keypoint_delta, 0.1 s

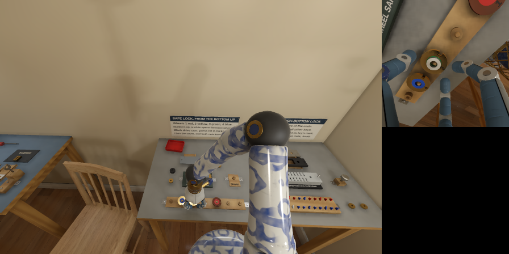R 17 766 337, 0 100 0, 8 0 -100, 50, tips 0 -58 147, 18 10 147, -18 10 146. Base. Camera 805, 0 64 77, 100 0 0

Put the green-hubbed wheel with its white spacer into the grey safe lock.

R500512501501500496499501505t500500500i500500500m500500500 B500500500
